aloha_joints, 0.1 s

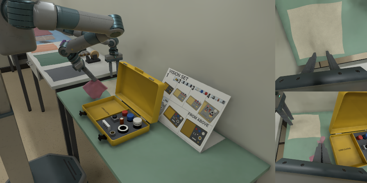R joints 80 3 -129 127 -139 99 -24, 437 -51 148, 54 -18 -82, -32 -95 0, 3. L joints 61 18 -83 64 66 -76 -48, 685 119 58, 0 0 -100, -99 10 0, 43. Torso joints 912. Base. Camera -88 -1262 743, 52 72 -47, 81 -58 1
[1.073, 0.306, -1.451, 1.117, 1.150, -1.334, -0.837, 0.34, 1.395, 0.048, -2.260, 2.222, -2.433, 1.720, -0.411, 0.02, 0.912, 0.000, 0.000, 0.000]

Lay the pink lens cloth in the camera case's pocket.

[1.073, 0.306, -1.451, 1.117, 1.150, -1.334, -0.837, 0.34, 1.363, 0.101, -2.332, 2.219, -2.522, 1.689, -0.401, 0.00, 0.912, 0.000, 0.000, 0.000]
